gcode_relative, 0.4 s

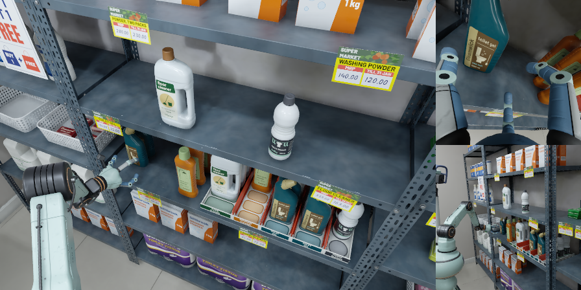R 620 317 106, 95 -16 -26, -17 -99 1, 106, tips 0 -95 141, 37 22 147, -40 22 147. Base. Camera -39 -378 1071, 66 30 -69, 41 -91 0

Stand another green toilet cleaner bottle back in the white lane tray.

G91 G1 X-0.2 Y0.2 Z-0.1 A0.4 B0.3 C-0.2 S93.7
M100 (thumb) 0.0 -11.6 -8.5
M100 (index) -12.2 -7.1 1.0
M100 (middle) 12.7 -6.3 1.7
